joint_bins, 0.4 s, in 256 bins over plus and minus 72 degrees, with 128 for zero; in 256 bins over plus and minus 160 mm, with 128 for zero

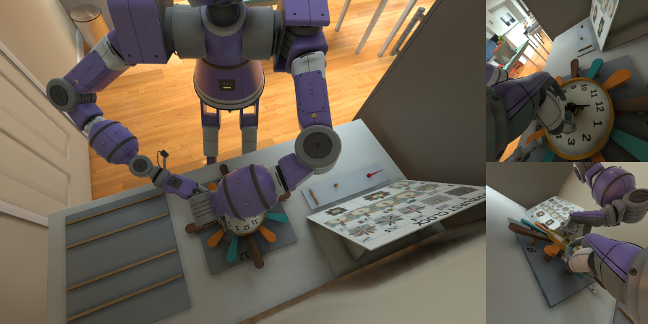R joints 40 62 -64 113 141 -12 -102, 355 -85 18, 22 48 -85, 35 77 52, 0, tips 33 78 95, 29 110 121, 5 40 64, -10 37 58. L joints 101 9 -107 80 99 -102 -153, 397 46 51, 0 0 -100, 69 -72 0, 15, tips 18 -26 106, 17 -68 108, 6 -43 71, -10 -42 61. Torso joints 459. Base. Camera 625 34 785, -48 3 -88, 0 100 3

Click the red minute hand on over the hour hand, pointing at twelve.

128 128 128 128 128 128 128 0 128 128 128 128 127 129 128 128 128 128 128 128 129 129 129 129 129 127 129 38 128 127 128 128 128 128 128 128 129 128 128 129 128 128 128 128
